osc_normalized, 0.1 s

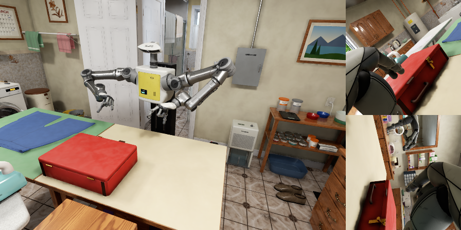R 485 -112 1002, 72 36 -60, -18 92 34, 72, tips 9 -10 133, 17 110 135, 7 47 80, -11 43 71. L 410 269 1001, 44 -25 -86, -75 43 -50, 104, tips 9 10 133, 25 -112 135, 7 -113 135, -11 -43 71. Base. Camera 1296 852 1497, -81 -43 -40, -48 87 4

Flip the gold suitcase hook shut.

[0.000, 0.000, 0.000, 0.000, 0.000, 0.000, -0.39, 0.000, 0.000, 0.000, 0.000, 0.000, 0.000, 0.000, 0.000, 0.000, 0.000, 0.000, 0.000, -0.002, 0.003, 0.001, 0.000, 0.000, 0.000, -1.00, 0.000, 0.000, 0.000, 0.000, 0.000, 0.000, 0.000, 0.000, 0.000, 0.000, 0.000, 0.000, 0.000, 0.000, 0.000]
